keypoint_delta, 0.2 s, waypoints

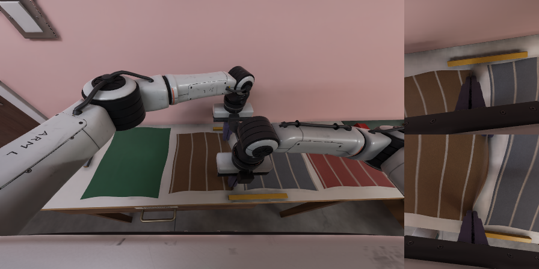R 103 461 153, 0 100 0, 100 0 3, 3. L 103 461 346, 0 100 0, 100 0 3, 3. Base. Head 0 52. Camera 1274, 0 79 62, 100 0 0

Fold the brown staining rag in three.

R482481500519501500528496500 L481482500527495500518501499 B500500500
